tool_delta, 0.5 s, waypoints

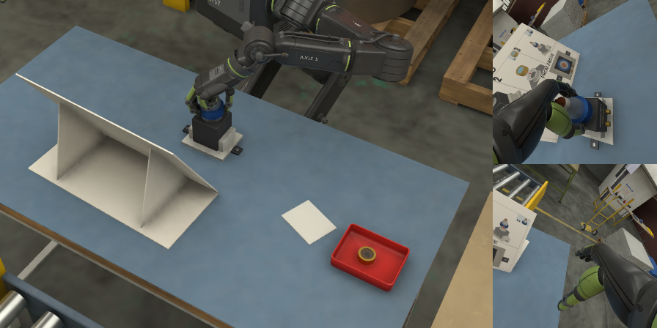R -490 878 1355, 0 100 0, -70 0 -71, 96, tips 15 -12 123, 21 106 124, 4 106 125, -13 107 122, -28 104 102. L -57 1094 1193, 0 100 0, 100 0 5, 51, tips 15 -13 124, 24 -80 125, 6 -78 125, -10 -42 56, -22 -42 51. Base. Camera 2069, 2 73 68, 100 -2 0

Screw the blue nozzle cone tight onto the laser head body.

R499500500500500500500 L502497500500499614485t499486499i499508499m501505499r500500500l501501501 B500500500
